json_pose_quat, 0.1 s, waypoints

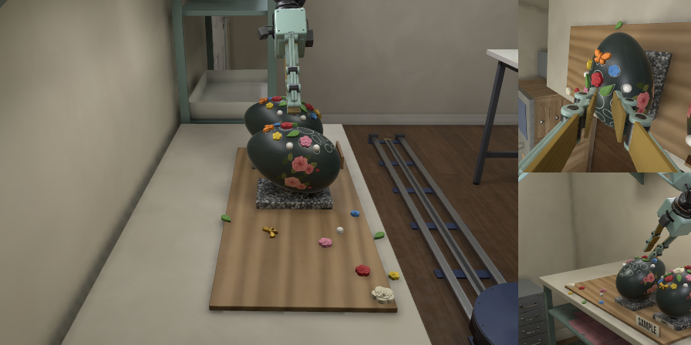R 922 124 1107, -5 69 -72, 0 -73 -69, 26. Base. Camera 966 1257 1446, 4 -90 -43, -100 -4 -1
{"arm": {"position": [0.922, 0.124, 1.107], "rotation": [0.371, -0.929, -0.011, 0.021], "gripper": 0.026}, "base": [0.000, 0.000, 0.000]}

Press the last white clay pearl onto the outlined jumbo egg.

{"arm": {"position": [0.893, 0.191, 1.124], "rotation": [0.265, -0.963, 0.032, 0.029]}, "base": [0.000, 0.000, -0.001]}
